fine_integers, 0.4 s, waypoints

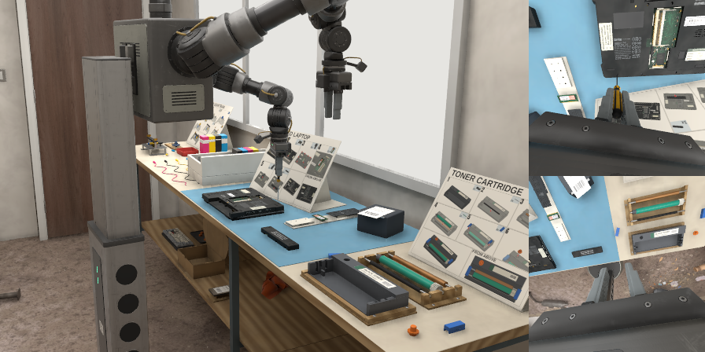R 449 -291 1242, 0 0 -100, 0 -100 0, 30. L 560 201 956, 0 0 -100, 32 95 0, 14. Base. Camera -498 -1609 1457, 47 85 -24, 88 -48 0
44892,-29055,124176,31406,-78,18,2990,56030,20107,95588,-5054,-30990,46,1357,0,0,0

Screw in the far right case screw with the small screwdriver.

44945,-29121,124137,31407,-79,16,2990,55852,19899,95373,-17094,-26423,-47,0,3,3,-10
